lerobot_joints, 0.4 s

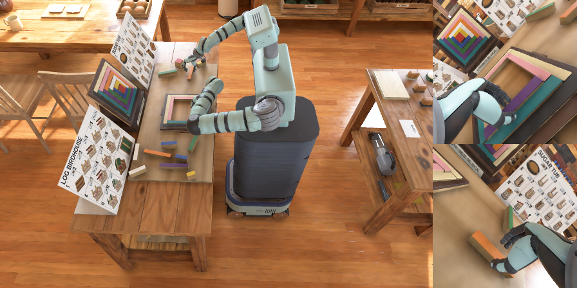R joints 18 87 -25 118 64 -59 70, 461 -398 855, 0 0 -100, 100 -9 0, 34, tips 13 16 105, 18 62 105, 4 62 105. L joints 83 16 -81 109 81 -120 149, 385 -84 852, -7 -2 -100, -100 1 7, 21, tips 13 -23 104, 18 -56 106, 3 -57 106. Torso joints 219. Base. Camera 256 1052 2048, 2 -60 -80, -100 -3 -1
{"right_j1.pos": 17.6, "right_j2.pos": 87.1, "right_j3.pos": -25.3, "right_j4.pos": 117.8, "right_j5.pos": 64.5, "right_j6.pos": -58.9, "right_j7.pos": 70.4, "right_grip.pos": 42, "right_thumb_x.pos": 13.1, "right_thumb_y.pos": 15.9, "right_thumb_z.pos": 104.7, "right_index_x.pos": 17.7, "right_index_y.pos": 62.5, "right_index_z.pos": 105.1, "right_middle_x.pos": 3.7, "right_middle_y.pos": 62.3, "right_middle_z.pos": 105.2, "left_j1.pos": 82.8, "left_j2.pos": 16.3, "left_j3.pos": -81.1, "left_j4.pos": 109.2, "left_j5.pos": 81.0, "left_j6.pos": -119.8, "left_j7.pos": 148.7, "left_grip.pos": 26, "left_thumb_x.pos": 12.6, "left_thumb_y.pos": -23.2, "left_thumb_z.pos": 104.2, "left_index_x.pos": 17.6, "left_index_y.pos": -56.3, "left_index_z.pos": 105.7, "left_middle_x.pos": 2.9, "left_middle_y.pos": -56.6, "left_middle_z.pos": 105.6, "t1.pos": 218.6, "forward.pos": 0.0, "left.pos": 0.0, "turn_left.pos": 0.0}

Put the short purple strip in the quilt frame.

{"right_j1.pos": 17.7, "right_j2.pos": 87.0, "right_j3.pos": -25.4, "right_j4.pos": 117.9, "right_j5.pos": 64.5, "right_j6.pos": -59.2, "right_j7.pos": 70.6, "right_grip.pos": 42, "right_thumb_x.pos": 13.2, "right_thumb_y.pos": 15.3, "right_thumb_z.pos": 104.7, "right_index_x.pos": 17.7, "right_index_y.pos": 62.5, "right_index_z.pos": 105.1, "right_middle_x.pos": 3.7, "right_middle_y.pos": 61.7, "right_middle_z.pos": 105.2, "left_j1.pos": 80.7, "left_j2.pos": 27.8, "left_j3.pos": -76.6, "left_j4.pos": 118.8, "left_j5.pos": 77.2, "left_j6.pos": -112.7, "left_j7.pos": 132.4, "left_grip.pos": 43, "left_thumb_x.pos": 12.6, "left_thumb_y.pos": -15.7, "left_thumb_z.pos": 104.1, "left_index_x.pos": 17.6, "left_index_y.pos": -63.0, "left_index_z.pos": 105.1, "left_middle_x.pos": 2.9, "left_middle_y.pos": -63.2, "left_middle_z.pos": 104.6, "t1.pos": 218.7, "forward.pos": 0.2, "left.pos": 0.1, "turn_left.pos": 0.0}
